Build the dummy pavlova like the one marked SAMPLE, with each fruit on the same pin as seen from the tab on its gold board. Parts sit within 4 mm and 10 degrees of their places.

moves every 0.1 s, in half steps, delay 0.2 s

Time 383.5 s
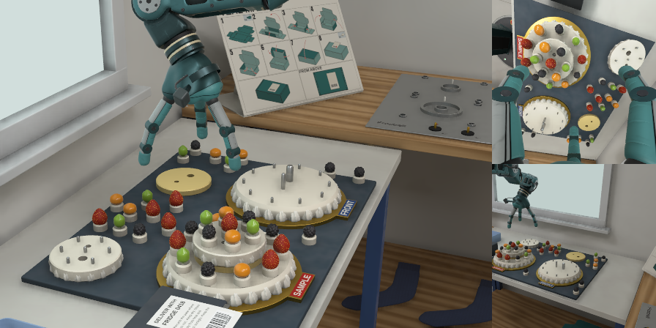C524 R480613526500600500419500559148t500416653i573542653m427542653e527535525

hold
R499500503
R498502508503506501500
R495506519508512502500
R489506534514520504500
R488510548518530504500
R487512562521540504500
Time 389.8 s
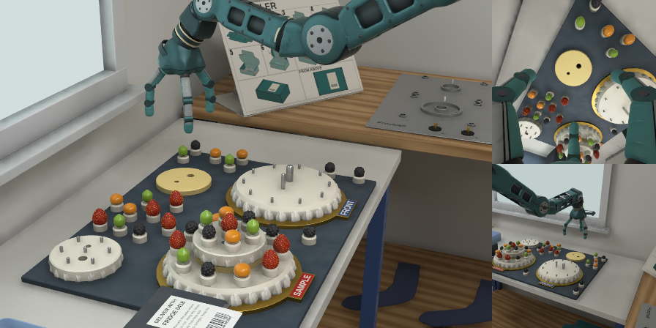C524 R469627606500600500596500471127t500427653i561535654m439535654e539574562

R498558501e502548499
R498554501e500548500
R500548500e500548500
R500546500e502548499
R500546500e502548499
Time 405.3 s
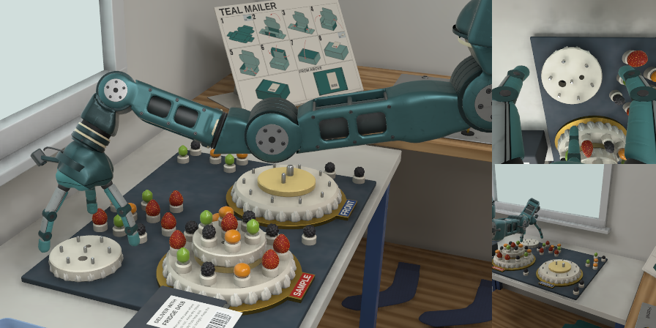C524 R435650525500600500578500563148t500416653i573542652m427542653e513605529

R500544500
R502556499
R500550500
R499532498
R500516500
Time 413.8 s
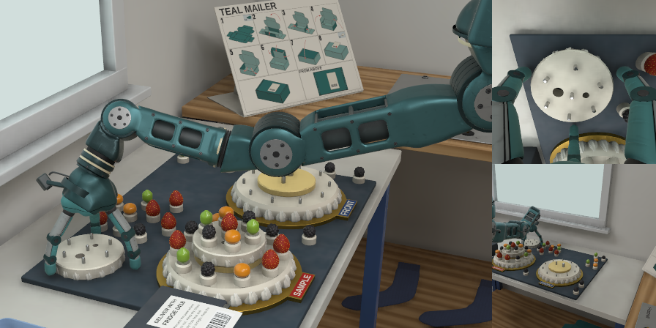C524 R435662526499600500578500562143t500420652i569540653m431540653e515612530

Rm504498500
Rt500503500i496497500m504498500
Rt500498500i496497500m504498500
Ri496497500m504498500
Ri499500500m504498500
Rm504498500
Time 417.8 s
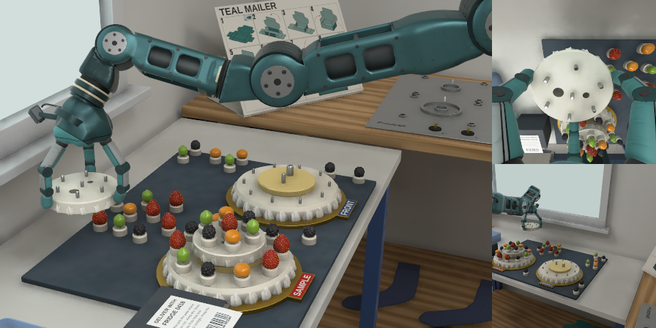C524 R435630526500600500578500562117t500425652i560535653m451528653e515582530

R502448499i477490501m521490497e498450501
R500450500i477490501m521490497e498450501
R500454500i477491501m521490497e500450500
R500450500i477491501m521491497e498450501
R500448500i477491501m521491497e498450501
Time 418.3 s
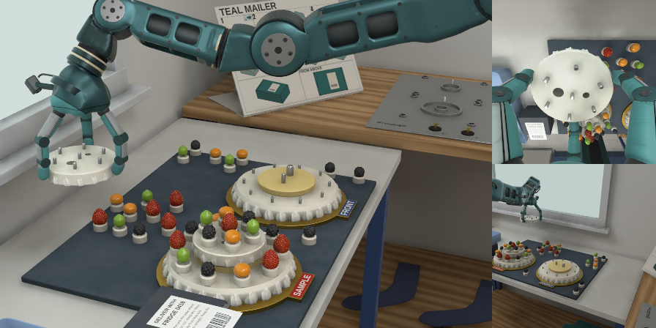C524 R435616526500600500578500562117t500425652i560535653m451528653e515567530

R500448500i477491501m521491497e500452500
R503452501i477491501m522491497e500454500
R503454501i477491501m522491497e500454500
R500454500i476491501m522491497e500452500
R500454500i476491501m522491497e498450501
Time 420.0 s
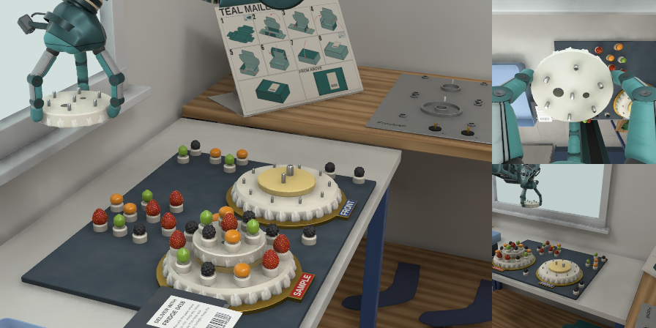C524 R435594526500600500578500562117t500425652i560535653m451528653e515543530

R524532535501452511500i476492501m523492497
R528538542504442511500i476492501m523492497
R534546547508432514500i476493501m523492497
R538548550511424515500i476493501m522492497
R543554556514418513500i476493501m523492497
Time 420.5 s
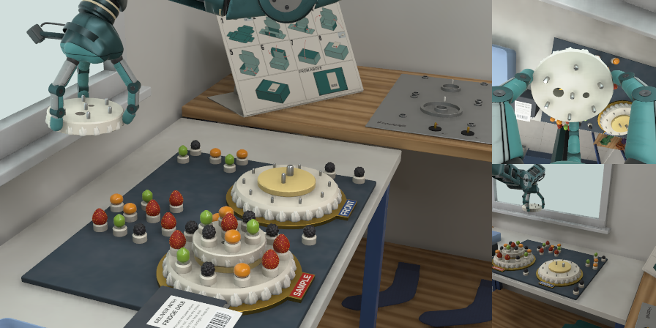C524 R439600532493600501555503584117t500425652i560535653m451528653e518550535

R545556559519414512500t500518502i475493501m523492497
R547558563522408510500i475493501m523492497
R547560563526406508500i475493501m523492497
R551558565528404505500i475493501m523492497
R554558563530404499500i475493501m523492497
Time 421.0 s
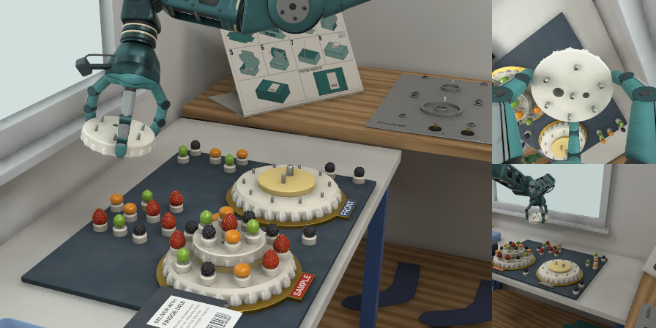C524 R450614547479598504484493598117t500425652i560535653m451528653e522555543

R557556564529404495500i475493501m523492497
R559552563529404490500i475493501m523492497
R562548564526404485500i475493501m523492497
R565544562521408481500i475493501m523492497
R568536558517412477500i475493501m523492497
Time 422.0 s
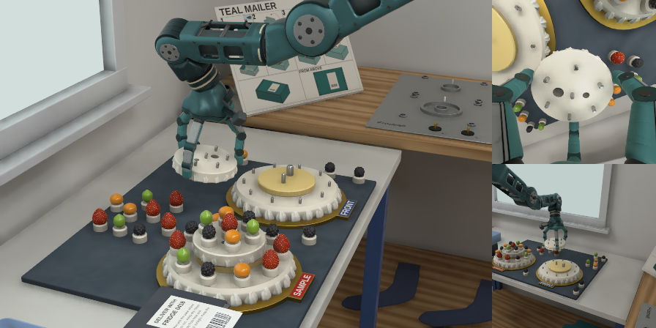C524 R482639578489599504404490474117t500425652i560535653m451528653e532568547

R594502525497458490500i475493501m523492497
R593502518498466492500i475493501m523492497
R589506514500474496500i475494501m523492497
R578506511501482497500i475494501m523492497
R564508507500488500500t500517502i475494501m523492497
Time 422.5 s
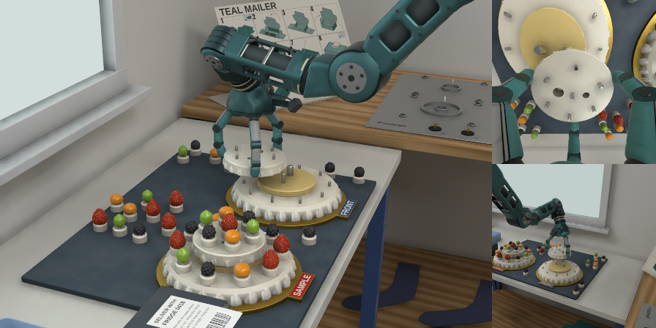C524 R506641586499600500424499435117t500425652i560535653m451528653e551586544

R548508503i475494501m523492497
R526504501500498500500i475494501m524492497
Ri475494501m524492497
R498498501i475494501m524492497
Ri475494501m523492497
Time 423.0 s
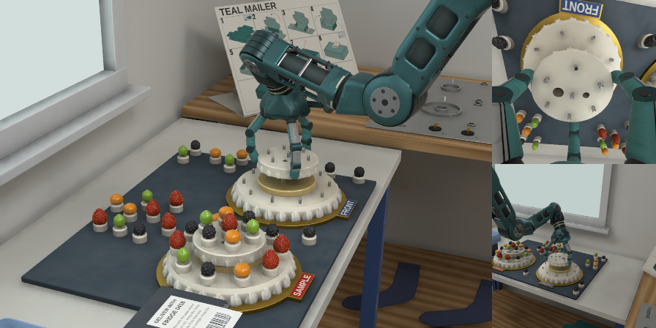C524 R521643588500600499431499428117t500425652i560535653m451528653e564594541

Ri475494501m523493497
Ri474494501m524492497
R498500501i474494501m524492497
Ri474494501m524493497
R496504500500502500500i474494500m523493497
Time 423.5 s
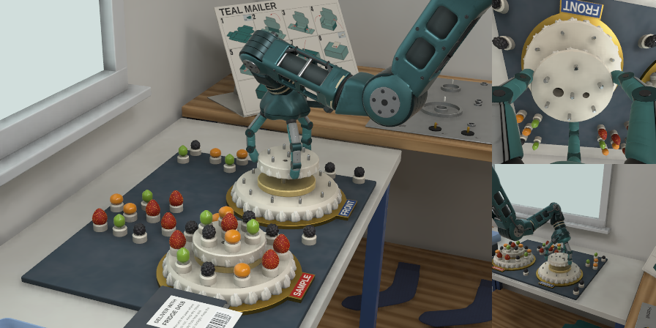C524 R521643588500600499430500428117t500425652i560535653m451528653e564594541

R497508499i474494500m523493497
R500510500i474494501m524493497
R502510499i476495501m524493497
R500510500i476495501m524493497
R500510500i475495501m524493497
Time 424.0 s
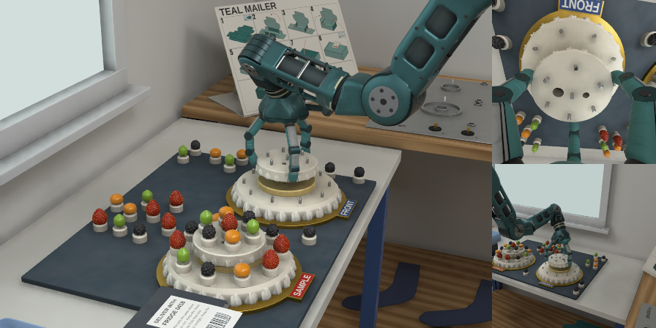C524 R520645588500600499430500429117t500425652i560535653m451528653e564594541

R500512500i475495501m524493497
R500512500i475495501m524493497
R500510500i475495501m524493497
R500510500i475495501m524493497
R500510500i475495501m524493497
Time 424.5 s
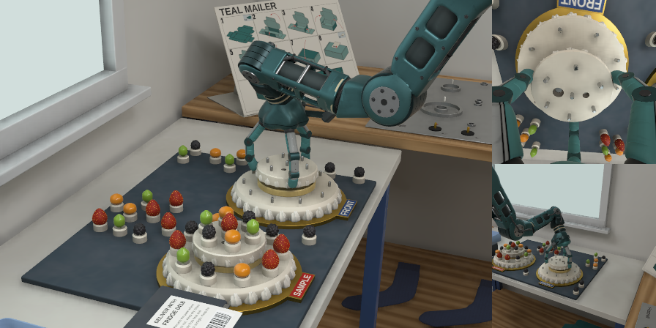C524 R520648588500600499430500429117t500425652i560535653m451528653e564594541

Ri475495501m524493497
Ri475495501m524493497
Ri475495501m524493497
Ri475495501m524493497
Rt500498500i503502500m496503500
Rt500499501m493504500
Rt500500501i504502500m492505499
Ri504502500
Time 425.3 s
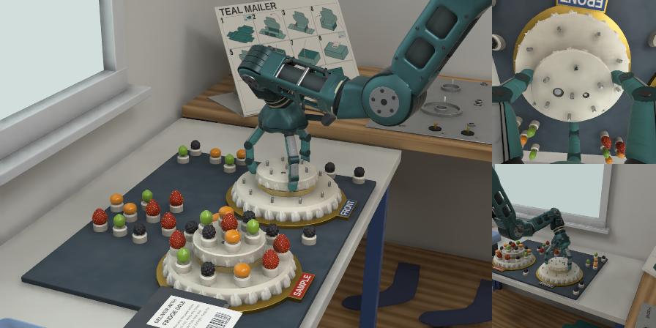C524 R520650588500600500430500429118t500425652i561535653m451528653e564594541

R502502499t500500501i502501500m501500500
Rt500498501i499500500m503498501
Rt500497500m504498501
Rt500496499
Rt500499499
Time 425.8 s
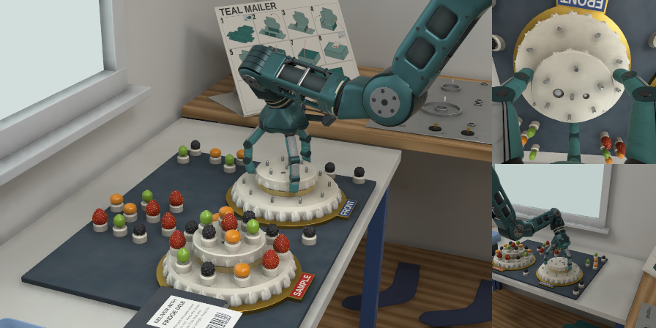C524 R520650588500600499430500429127t500422653i565537653m445532652e564594541

Rt500501500i501500500
Rm500500499
Rt500502500
hold
R500498500m499501500
R498488501
R498474501
R500468500
R500468500
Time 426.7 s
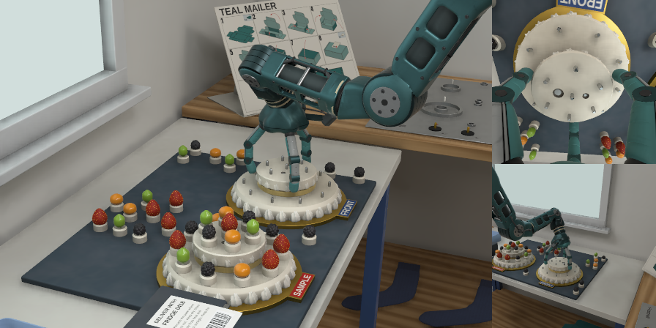C524 R520649588500600499430500429126t500422653i564537653m447531652e564594541

R500468500
R500468500
R500480500
hold
hold
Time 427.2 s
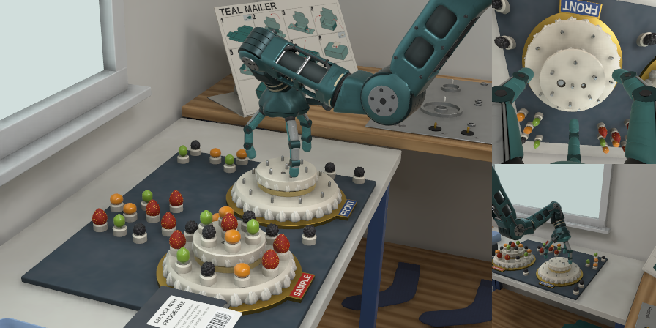C524 R520640588500600500430500429126t500422653i564537653m447531652e563593541

hold
R510500506t500510500i496498500m505497500
R525500511500502500500t500515500i491495500m510494500
R549500525500506500500t500515500i490494500m511494500
R569500537500510500500t500510500i490494500m511494500
R590502550500514500500t500506500i490494500m511494500
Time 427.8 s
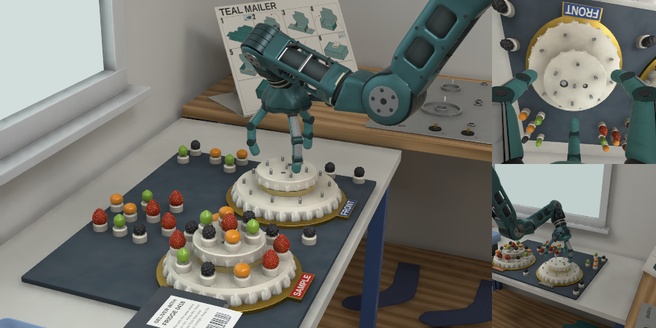C524 R523640590500600499429500429109t500434653i559534653m453527652e566594542

R604504558502516499500t500505500i490494500m510494500
R612514560502516499500t500507500i490494500m510494500
R611524559502516499500t500509500i490494500m510494500
R599536552500516500500t500509500i490494500m510494500
R582542543500514500500t500511500i490494500m510494500
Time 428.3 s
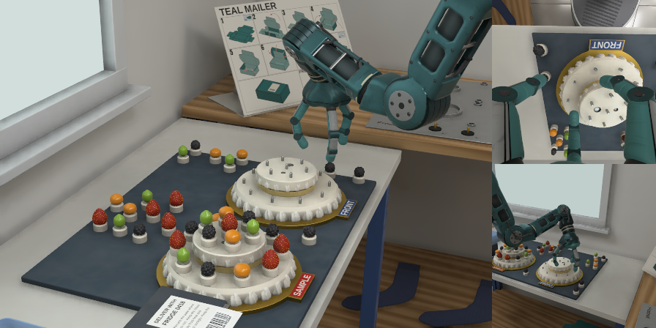C524 R545641602500600500422500438082t500444653i546526653m466520652e575597543

R557536532502510499500t500512500i489494500m504497500
R534524520t500512500i489494500m504498500
R514510508t500513500i489494500
R505504502t500513500i490494500m502499500
R500500500t500512500i495497500
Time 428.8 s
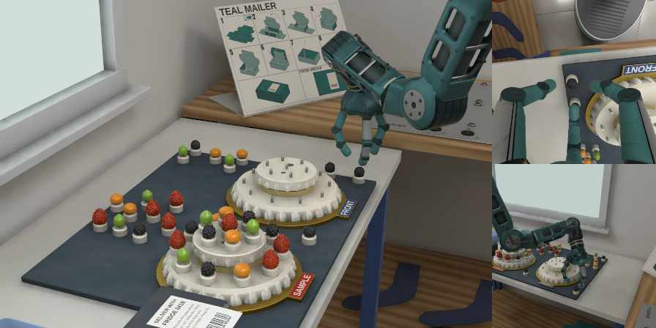C524 R564650612499600500416499446051t500461653i530518653m477513652e582598545

Rt500506500i496498500
R500502500t500503498i495497498m504498498
R500518500t500501500i499499500m501500500
R500538500t500501500
R499548498
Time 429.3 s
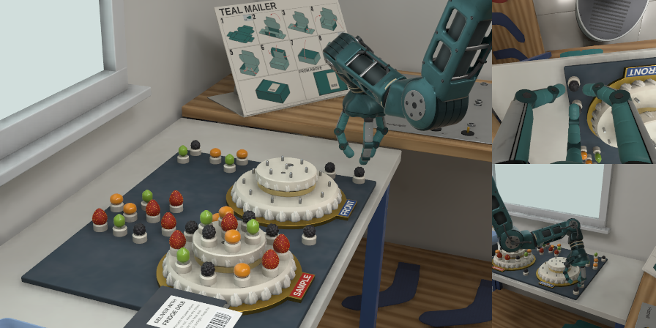C524 R565651612500600500416500446030t500475652i520511652m480511652e582598545

R498544501
R498528501
hold
hold
hold
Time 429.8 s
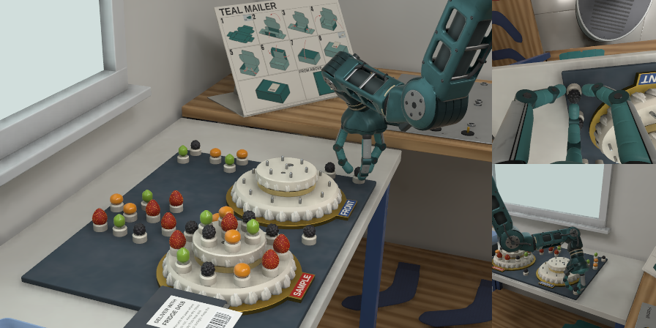C524 R565660612500600500416500446031t500476653i520512653m480512652e582598545

Rt500505500i495497500m504498500
hold
Rt500505500i495497500m504498500
Rt500505500i495497500m504497500
Rt500505500i495497500m504498500
Rt500501499i498499498m502499499
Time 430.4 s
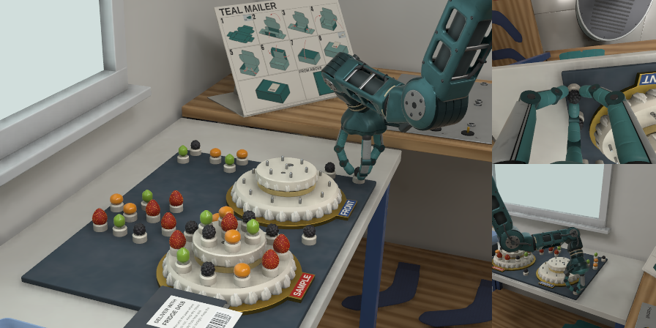C524 R564660612500600500416500446021t500481653i516509653m483510653e582598545

Rt500504498i493496496m506496497
Rt500508496i489494493m511494494
Rt500510495i487493493m513493493
hold
R499494498
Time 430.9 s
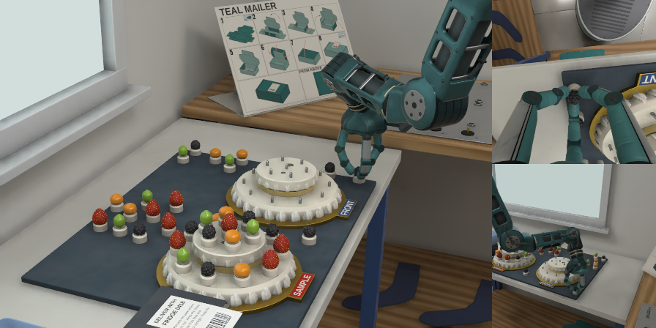C524 R564660612500600500416500446017t500483652i514508652m485509652e582598545

R495486496
R477470488
R451450475
R427440461
R408444451
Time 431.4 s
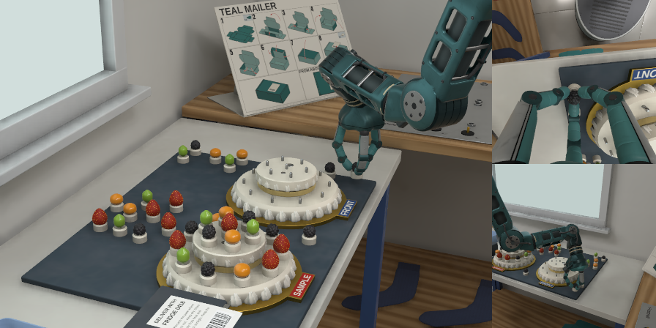C524 R562656610500600500416500446017t500483652i514508652m485509652e582598545

R414466454
R437490467
R466506480
hold
hold
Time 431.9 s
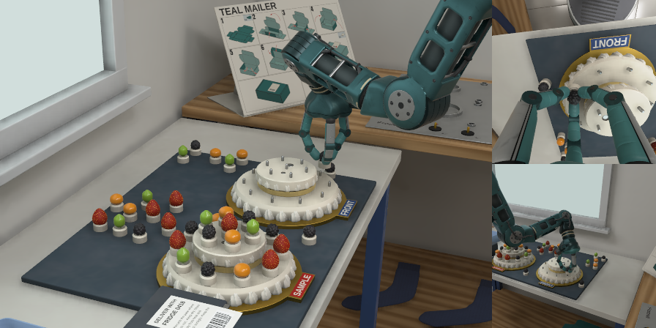C524 R543647600500600501416501446017t500483652i514508652m485509652e574597543

hold
R500500500
hold
R497502499
hold
R498506501
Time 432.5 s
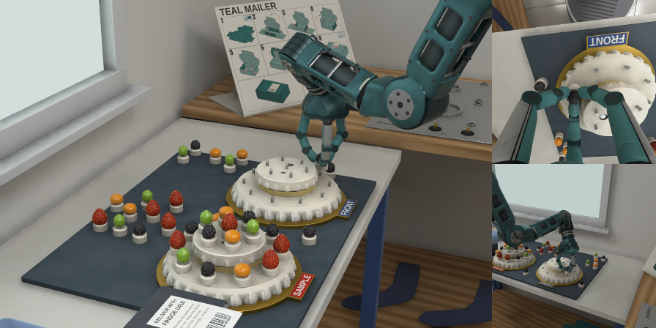C524 R542647600500600500416500446017t500483652i514508652m485509652e573596543

R500510500
R500512500
R500512500
R500512500
R500512500
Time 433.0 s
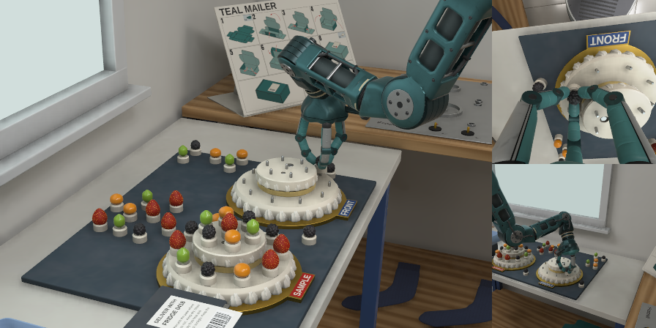C524 R542649600500600500416500446017t500483652i514508652m485509652e573596543

R502510499
hold
hold
R500502500
hold
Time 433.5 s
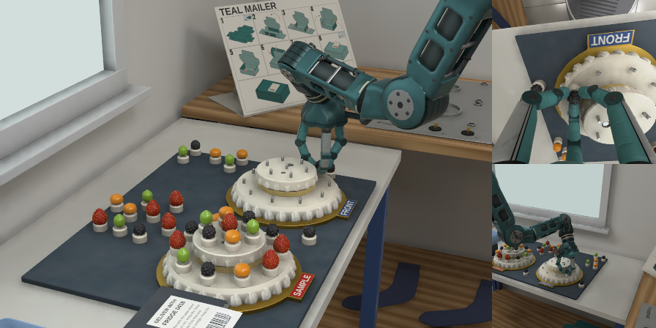C524 R542652600500600500416500446017t500483652i514508652m485509652e573596543

Rt500504498i494497497m506496497
Rt500499500i499500500m500500501
Ri501500500m499500500
Rt500499500i501501500m499501500
Rt500498500i502501500m498501499
Rt500497500i502501500m498501500
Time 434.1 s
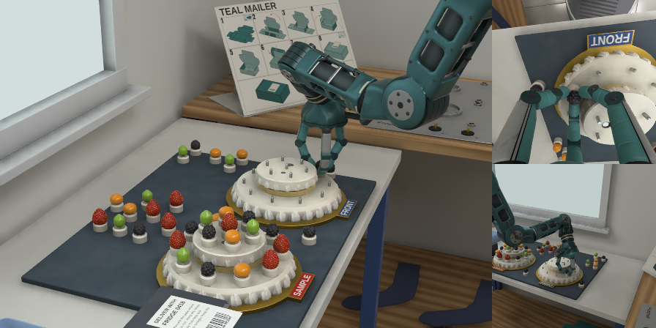C524 R542652600500600500416500446020t500482652i515509652m484509653e573596543

Ri502501500m498501500
Rt500498500i503502500
R500496500m499501500
R500488500t500499500
R501476502
R501462502
R506462515
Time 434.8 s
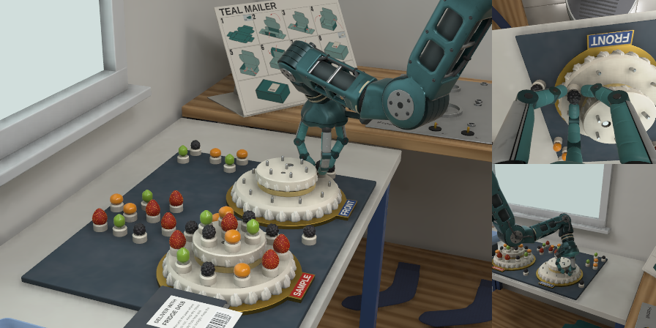C524 R542651600500600500416500446027t500478652i519511652m481511652e573596543

R514474536m499500500
R522498559
R528522574
R529532571499498498500
R521528553
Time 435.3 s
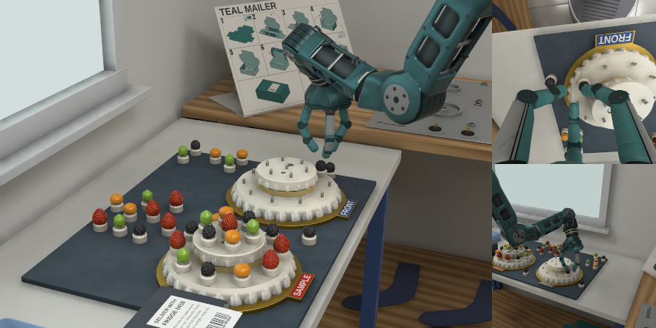C524 R544644606500600500416500446028t500478652i519511652m481511652e572595548

R512516530
hold
hold
R499500498
hold
